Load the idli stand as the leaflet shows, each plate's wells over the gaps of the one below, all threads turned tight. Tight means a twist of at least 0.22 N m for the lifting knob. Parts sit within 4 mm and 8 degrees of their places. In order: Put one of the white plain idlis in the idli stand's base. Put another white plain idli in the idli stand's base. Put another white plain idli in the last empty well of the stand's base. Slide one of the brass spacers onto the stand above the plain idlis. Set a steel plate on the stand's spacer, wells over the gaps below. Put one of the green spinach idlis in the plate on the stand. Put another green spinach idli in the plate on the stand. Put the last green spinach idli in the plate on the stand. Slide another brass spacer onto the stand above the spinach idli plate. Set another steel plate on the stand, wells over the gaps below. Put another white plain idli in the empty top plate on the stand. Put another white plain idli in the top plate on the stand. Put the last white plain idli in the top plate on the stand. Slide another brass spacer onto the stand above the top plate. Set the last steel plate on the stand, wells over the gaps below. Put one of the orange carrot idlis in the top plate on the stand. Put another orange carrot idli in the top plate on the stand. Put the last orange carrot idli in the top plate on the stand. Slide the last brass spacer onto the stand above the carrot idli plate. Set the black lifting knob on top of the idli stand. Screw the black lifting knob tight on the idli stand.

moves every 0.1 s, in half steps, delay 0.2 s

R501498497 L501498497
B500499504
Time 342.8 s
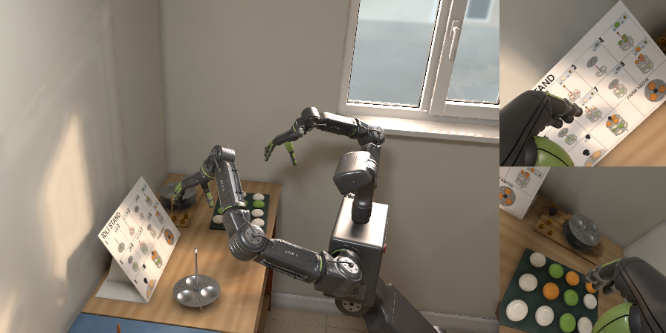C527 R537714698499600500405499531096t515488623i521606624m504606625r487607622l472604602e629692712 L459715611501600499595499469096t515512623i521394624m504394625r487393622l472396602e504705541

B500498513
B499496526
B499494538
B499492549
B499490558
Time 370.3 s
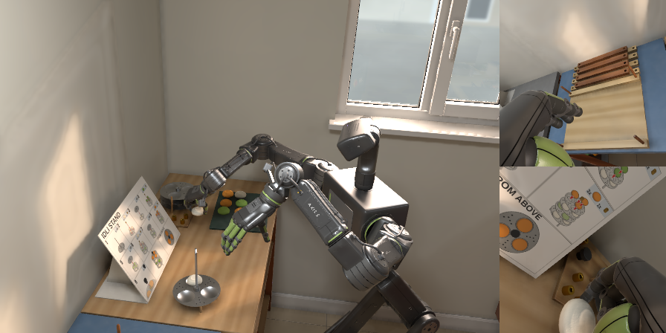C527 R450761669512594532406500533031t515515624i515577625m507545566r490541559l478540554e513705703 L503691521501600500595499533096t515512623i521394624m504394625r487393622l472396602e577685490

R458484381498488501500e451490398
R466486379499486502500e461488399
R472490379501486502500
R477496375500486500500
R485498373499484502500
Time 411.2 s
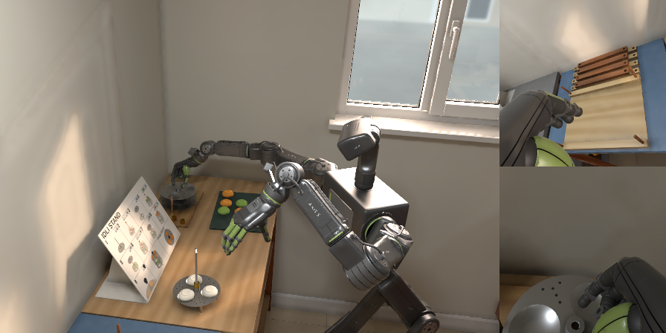C527 R426770740479591463414500550017t515524624i515569626m507544574r490541566l479539559e528719720 L503691521501600500595499533096t515512623i521394624m504394625r487393622l472396602e577685490

Rt500504500m500500501
Rt499504500i500494500
R504496499t499504500
Rt500501500i500497499
Rt501504499i501494498m500500498r500500499l500500499
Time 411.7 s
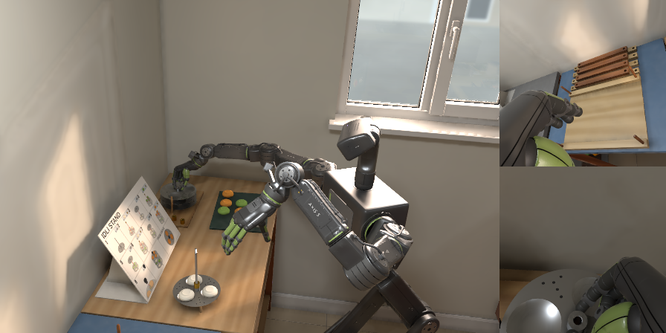C527 R426772740479591463414500550010t515529624i515563626m506544574r490541566l479539559e528720719 L503691521501600500595499533096t515512623i521394624m504394625r487393622l472396602e577685490

Ri501495498m500500497r500500497l500500498
Rt501506499i501494499m500500497l500500497
Rt500506499m500500497r500500497
hold
Rm500500498r500501498l500501499
hold
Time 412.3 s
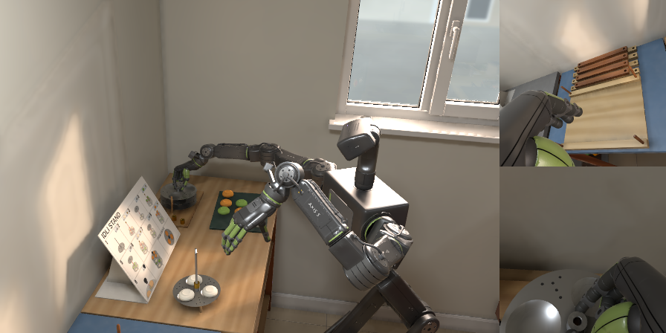C527 R426772740479591463414500550009t515529625i515562626m507544571r490541562l478539557e528720719 L503691521501600500595499533096t515512623i521394624m504394625r487393622l472396602e577685490

R504494499t501507498i501493498
R508476498t501512497i502489497m500500498r500500499l501500498
R515456493t501514496i502486495m500500497r500501497l501501498
R535442477500498500500m500500497l501501498
R555436461500496500500t502514496i502485495m500500497r500501497l500501498
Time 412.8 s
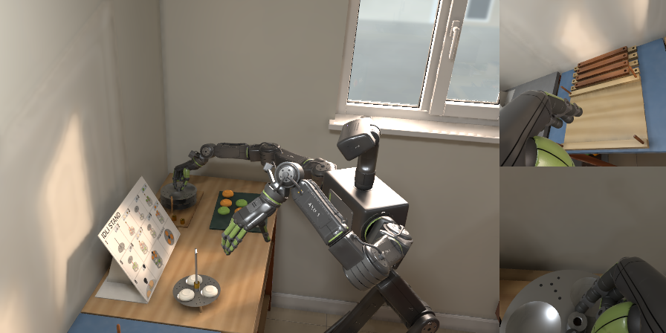C527 R426771740479591463414500550008t515529624i516562626m507544569r490541561l478540555e529719720 L503691521501600500595499533096t515512623i521394624m504394625r487393622l472396602e577685490

R566440434500494500500i502486496m500500497l500500498
R565450410498492501500t503514496r499501498l500500498
R558458393498488501500
R550464387499486498500
R542468383499486498500t503514496m500501499
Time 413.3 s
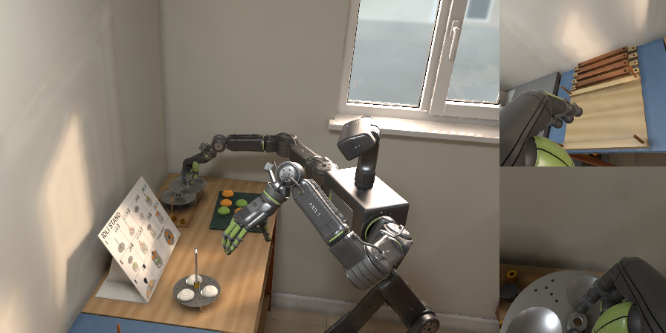C527 R441755723480591463411500546007t514530624i515561626m507544564r490543556l478541551e550711732 L504690521501600500595499533096t515512623i521394624m504394625r487393622l472396602e577685490

R537470380498484501500
R535470379498484501500
R531470380500484500500
R528472377499484498500
R524472378498484499500
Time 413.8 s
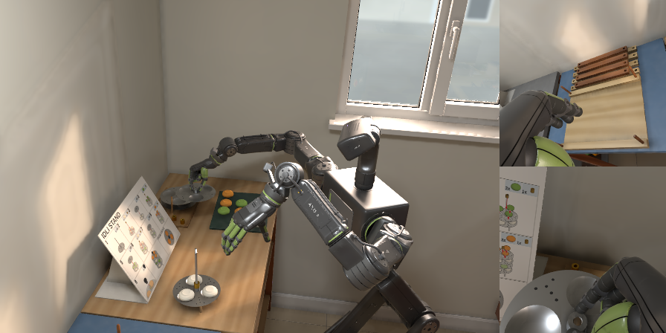C527 R451749695485591460406500535008t515530624i515561626m507545563r490543556l478541551e553710733 L503691521501600500595499533096t515512623i521394624m504394625r487393622l472396602e577685490

R522472379498484501500
R521474377500484500500e442504474 Le502500499
R520474377500486500500e435500465
R518470380500486500500e429498459
R518472378500486500500e424500448
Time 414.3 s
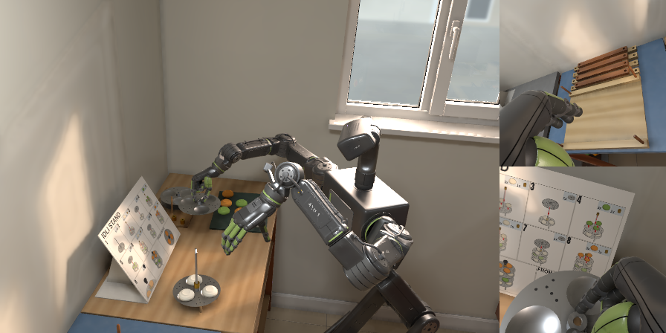C527 R457742661492591459402500521008t515530624i515561626m507545563r490543556l478541551e541712728 L503691521501600500595499533096t515512623i521394624m504394625r487393622l472396602e577684490

R516472378498488501500e423498438
R516472385498490501500e428494434
R515472397500492500500e437488435
R514480421
R509484447500498500500
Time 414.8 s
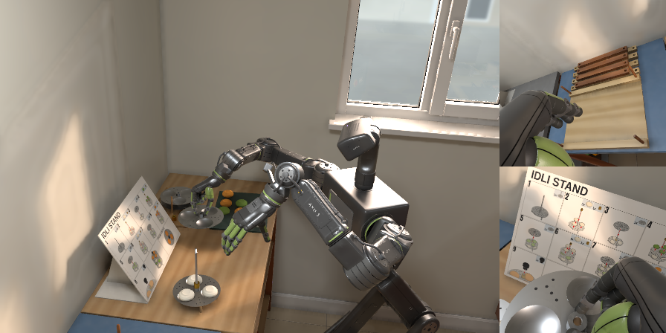C527 R462735625497590457400500509008t515530624i515561626m507545563r490543556l478541551e517710710 L503691521501600500595499533096t515512623i521394624m504394625r487393622l472396602e577684490

R505490474
R504494493
hold
hold
hold
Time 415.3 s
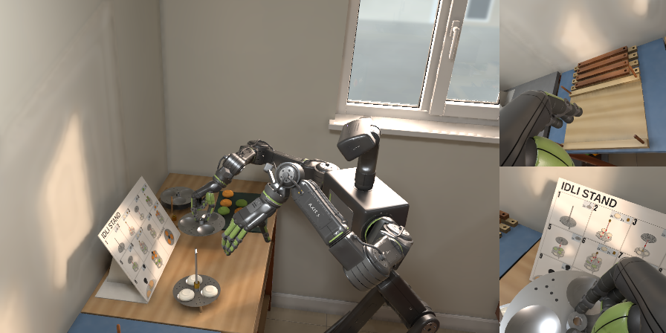C527 R463732615497591458400500507008t515530624i515561626m507545563r490543556l478541551e513709704 L503691521501600500595499533096t515512623i521394624m504394625r487393622l472396602e577684490

hold
hold
R501498502
hold
hold
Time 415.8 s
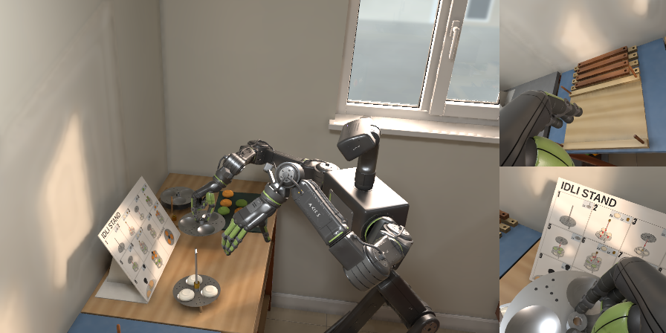C527 R463732615497591458400500507008t515530624i515561626m507545563r490543556l478541551e513709704 L503691520501600500595499533096t515512623i521394624m504394625r487393622l472396602e577684490

hold
R503496489501502502500
R502496472501504502500
R500496452501506502500
R498496438501510502500
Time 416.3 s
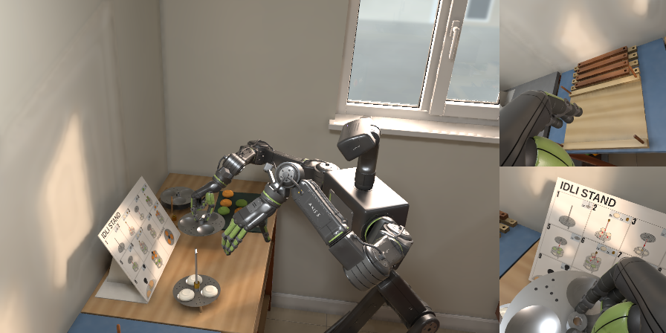C527 R463732614497591458400500508008t515530624i515561626m507545563r490543556l478541551e513709704 L503691521501600500595499533096t515512623i521394624m504394625r487393622l472396602e577684490

R498496432501510502500
R500498429501510502500
R500500429501510502500e470486421
R501500433501510502500t504514496
R499500448501508502500
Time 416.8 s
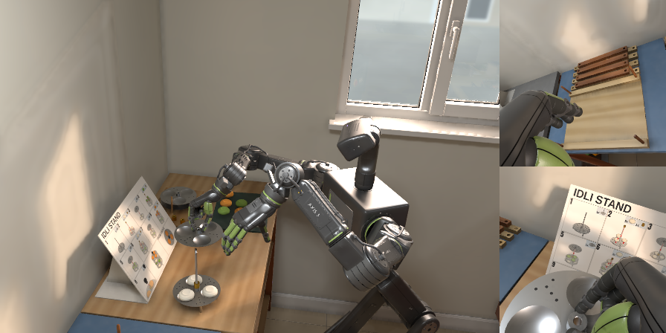C527 R462733596492591459401499517008t515530624i515561626m507545563r490543556l478541551e502708683 L503691520501600500595499533096t515512623i521394624m504394625r487393622l472396602e577684490

R500502465501506502500
R501500483
hold
hold
hold
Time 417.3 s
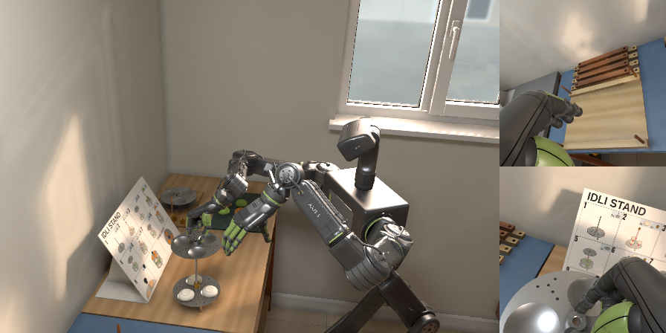C527 R461734585489591460403498522008t517530624i515561626m507545563r490543556l478541551e500707673 L503691520501600500595499533096t515512623i521394624m504394625r487393622l472396602e577684490

hold
Rt501514496
R502498501
R501502504
R501504504
